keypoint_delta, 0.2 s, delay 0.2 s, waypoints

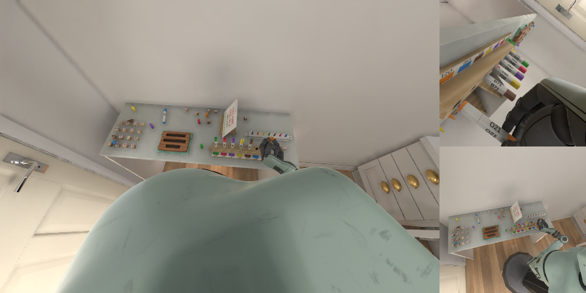R 241 599 340, 9 1 100, -100 0 9, 9, tips 19 41 149, 30 70 150, 8 69 150, -13 51 67. Base. Head -33 62. Camera 739, 0 88 47, 100 0 0

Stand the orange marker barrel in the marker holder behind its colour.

R502506500489499501506499499t501520493i498489497m500490495r500500500 B500500500 E502500
